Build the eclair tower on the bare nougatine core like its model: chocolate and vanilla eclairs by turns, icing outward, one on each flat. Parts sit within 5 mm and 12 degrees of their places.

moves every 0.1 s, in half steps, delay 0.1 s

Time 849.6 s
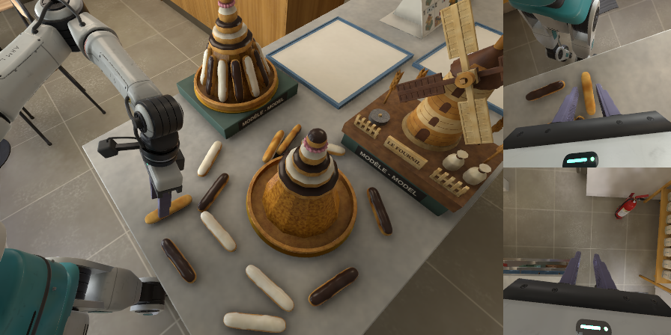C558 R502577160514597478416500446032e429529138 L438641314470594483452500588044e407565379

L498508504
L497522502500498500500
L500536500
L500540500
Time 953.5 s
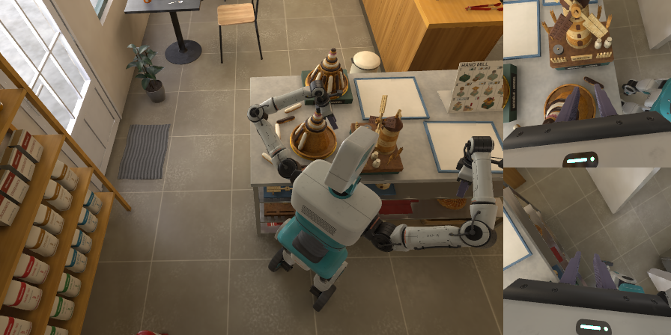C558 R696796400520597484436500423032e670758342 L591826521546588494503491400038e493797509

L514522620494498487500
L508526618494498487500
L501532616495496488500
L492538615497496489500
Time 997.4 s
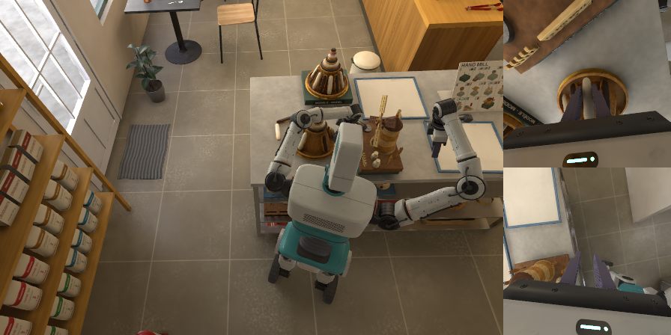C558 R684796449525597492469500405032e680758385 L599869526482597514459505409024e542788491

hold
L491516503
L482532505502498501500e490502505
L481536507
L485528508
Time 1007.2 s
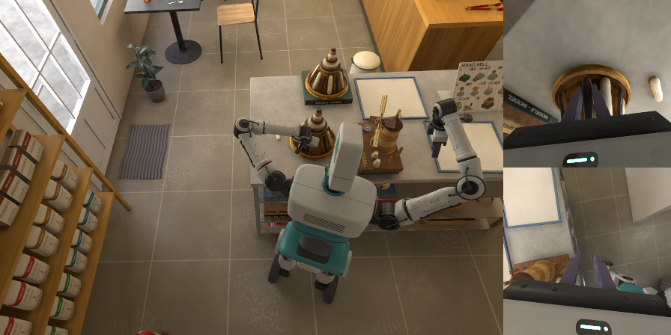C558 R684796449525597492469500405032e680758385 L562878516520593532409506541023e475800491

L503506505
L501502503500500500510
L500502500500500500509
hold
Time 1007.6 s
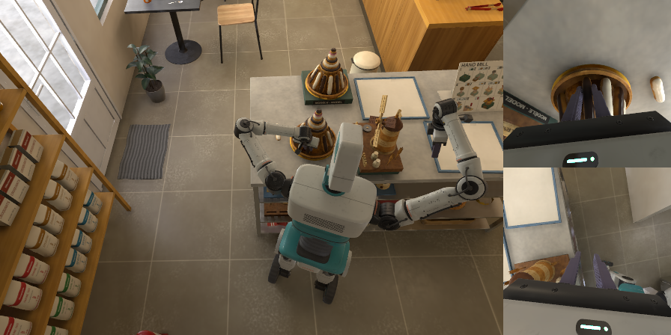C558 R684796449525597492469500405032e680758385 L563879516520593532409506541023e475800492

hold
hold
hold
hold
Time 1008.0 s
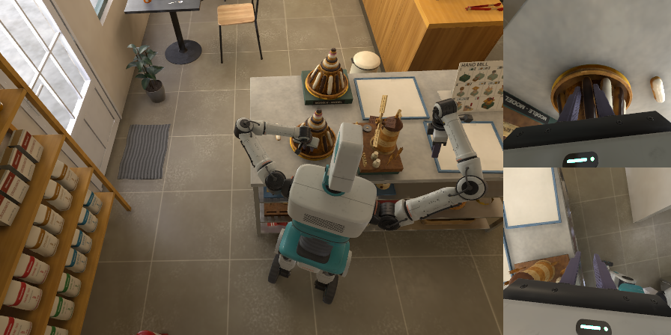C558 R684796449525597492469500405032e680758385 L562879516520593532409506541032e475800492

hold
L494484492
L489468482500498500500
L479452472500494500500
L471446467496486501500
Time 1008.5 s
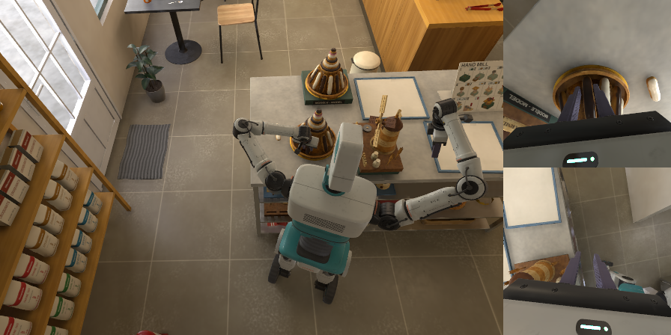C558 R684796449525597492469500405032e680758385 L560873513520593532408506539032e472798490

L459460478491464503500e492472487
L452484493486442504505
L453500502482434503500
L459508504481432500500
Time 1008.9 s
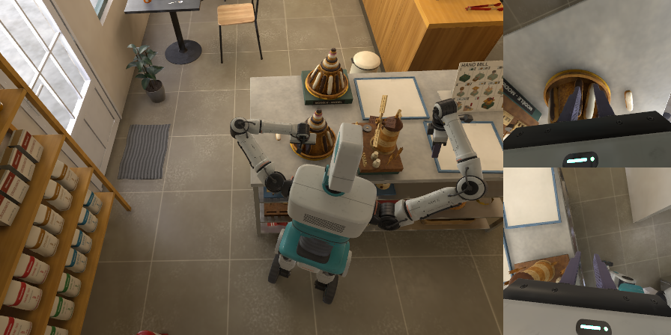C558 R684797449525597492469500405032e680758385 L550867510507596528400506503033e471795488

L463512503482432496500
L469512505485432495500
L475512505485432493500e494502498
L480512504487432489500e491504495
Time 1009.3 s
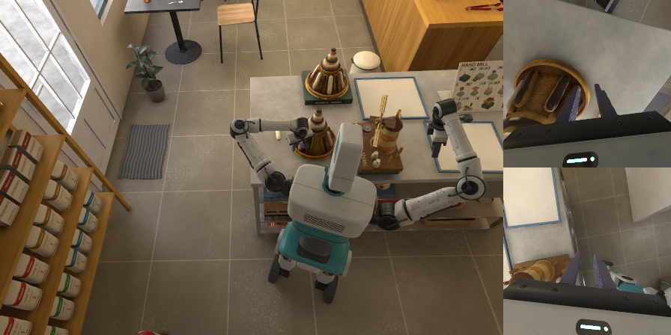C558 R683796449525597492469500405032e680758385 L544870511499599517413507452037e471796488

L486510504489434488500e485508493
L488508505490434486500e484510491
L493506508492434485500e480512489
L495504509495434484500e479510487
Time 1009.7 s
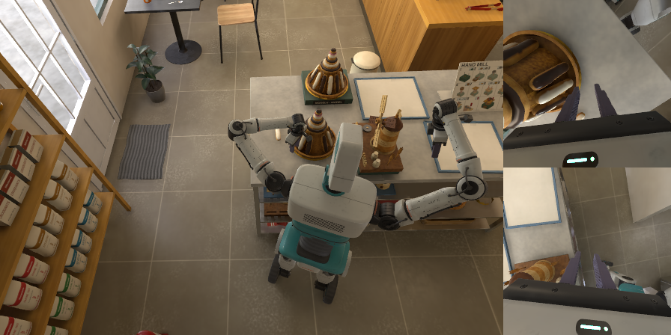C558 R684796449525597492469500405032e680758385 L541872512502600509448509415037e467798486

L498504512495434482500e476506484
L496504518498434480500
L495502523500434481500
L493502527500434481500
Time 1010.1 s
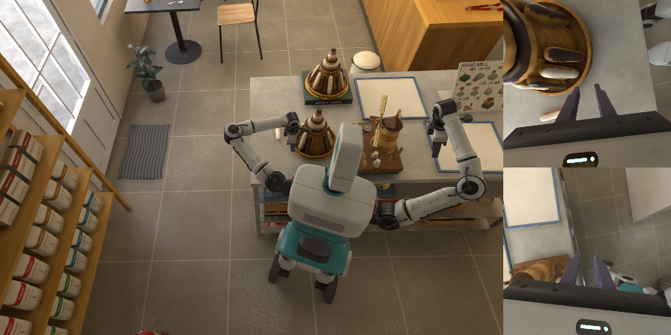C558 R684796449525597492469500405032e680758385 L540873516512599511497511401037e462800482

L489502534502434480500
L487500540504434480500
L483500545506436481500
L480500550509436480500
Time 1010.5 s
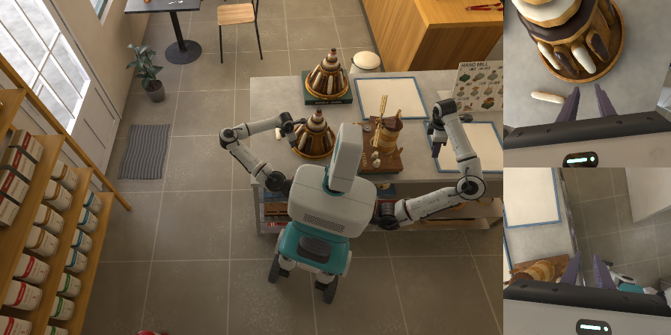C558 R683796449525597492469500405032e680758385 L537873525519596521546510412037e457803478

L476500555511436480500
L473500559512436481500e486504485
L469502564514436483500
L467502565516436484500
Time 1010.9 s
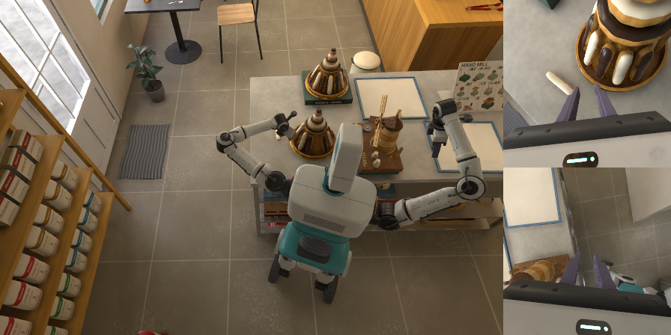C558 R684796449525597492469500405032e680758385 L531873537518591538583507444037e454805475

L466506567518436485500
L463508568519438487500
L465512562518446491500
L470518555515454492500
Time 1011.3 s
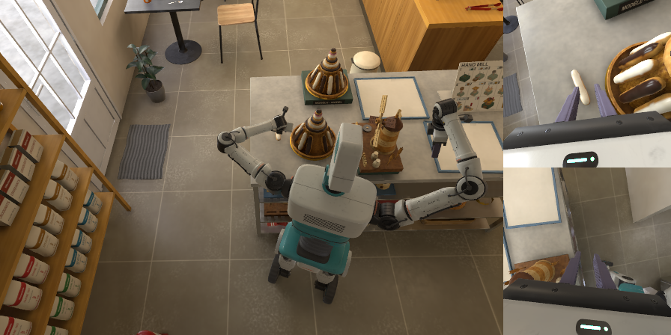C558 R684796449525597492469500405032e680758385 L524875552505584555599502487037e456807478

L478524543512466495500
L484528531507478498500e519502519
L493518515504490499500
L499506504
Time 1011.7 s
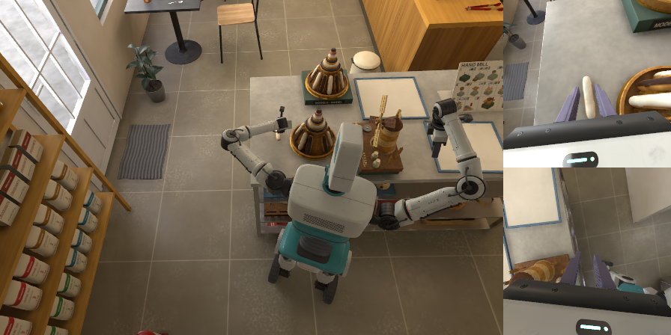C558 R683796449525597492469500405032e680758385 L520880559497580560600500505037e460808481

hold
hold
hold
L498516508
L498532514
